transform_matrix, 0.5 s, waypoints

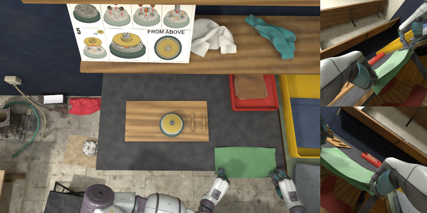R 520 -182 28, 45 13 -88, 85 23 47, 0, tips 20 50 153, 31 67 155, 6 67 154. L 477 73 28, 56 -19 -81, -77 26 -59, 0, tips 18 -48 154, 30 -62 155, 6 -65 154. Base. Camera 458 383 1209, 25 5 -97, 19 -98 0
right matrix: -0.261 0.855 0.448 0.520 0.965 0.229 0.125 -0.182 0.004 0.466 -0.885 0.028; gripper: 0.000; thumb: 0.020 0.050 0.153; index: 0.031 0.067 0.155; middle: 0.006 0.067 0.154
left matrix: -0.317 -0.766 0.559 0.477 -0.948 0.257 -0.186 0.073 -0.002 -0.589 -0.808 0.028; gripper: 0.000; thumb: 0.018 -0.048 0.154; index: 0.030 -0.062 0.155; middle: 0.006 -0.065 0.154
base: 0.000 0.000 0.000

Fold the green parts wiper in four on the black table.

right matrix: -0.261 0.855 0.449 0.514 0.965 0.230 0.125 -0.184 0.004 0.466 -0.885 0.030; gripper: 0.009; thumb: 0.022 0.042 0.154; index: 0.029 0.074 0.155; middle: 0.005 0.074 0.155
left matrix: -0.318 -0.766 0.559 0.473 -0.948 0.258 -0.186 0.074 -0.002 -0.589 -0.808 0.030; gripper: 0.005; thumb: 0.022 -0.045 0.153; index: 0.030 -0.073 0.154; middle: 0.006 -0.071 0.154
